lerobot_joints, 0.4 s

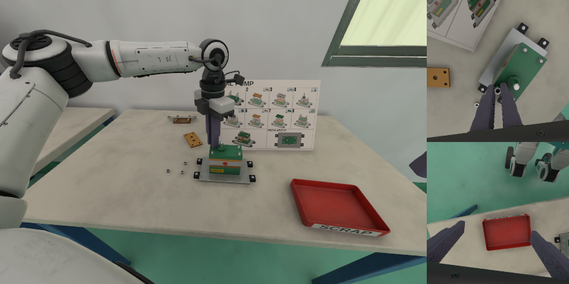R joints 145 47 -116 96 -52 103 -135, 400 -259 273, 0 1 -100, 0 100 1, 128. L joints 114 36 -105 88 -71 90 21, 502 191 124, 0 0 -100, -48 -88 0, 12. Torso joints 298. Base. Head 24 38. Camera 149 35 429, 72 32 -62, 40 -92 0
{"right_j1.pos": 145.4, "right_j2.pos": 46.8, "right_j3.pos": -116.3, "right_j4.pos": 96.3, "right_j5.pos": -52.1, "right_j6.pos": 102.7, "right_j7.pos": -134.9, "right_grip.pos": 100, "left_j1.pos": 114.0, "left_j2.pos": 35.8, "left_j3.pos": -105.0, "left_j4.pos": 87.8, "left_j5.pos": -70.8, "left_j6.pos": 90.3, "left_j7.pos": 20.7, "left_grip.pos": 9, "t1.pos": 297.9, "forward.pos": 0.0, "left.pos": 0.0, "turn_left.pos": 0.0, "pan.pos": 23.7, "tilt.pos": 38.3}

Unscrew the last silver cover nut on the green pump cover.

{"right_j1.pos": 145.4, "right_j2.pos": 46.8, "right_j3.pos": -116.3, "right_j4.pos": 96.3, "right_j5.pos": -52.1, "right_j6.pos": 102.7, "right_j7.pos": -134.9, "right_grip.pos": 100, "left_j1.pos": 117.2, "left_j2.pos": 34.8, "left_j3.pos": -109.8, "left_j4.pos": 87.7, "left_j5.pos": -68.0, "left_j6.pos": 87.7, "left_j7.pos": 67.2, "left_grip.pos": 0, "t1.pos": 298.1, "forward.pos": 0.0, "left.pos": 0.0, "turn_left.pos": 0.0, "pan.pos": 23.6, "tilt.pos": 38.2}
